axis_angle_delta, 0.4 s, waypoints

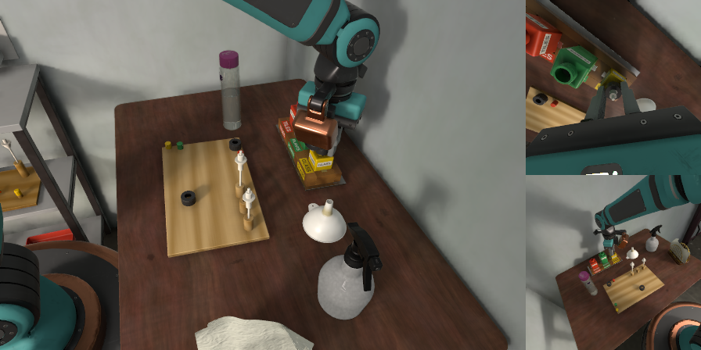R 682 -66 76, 0 0 -100, 53 -85 0, 27. Camera 291 -460 522, 39 60 -70, 85 -52 2

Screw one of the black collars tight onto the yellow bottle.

position: 0.1 0.0 -0.5; rotation: 0.01 0.03 -1.00 2.7; gripper: 1.7
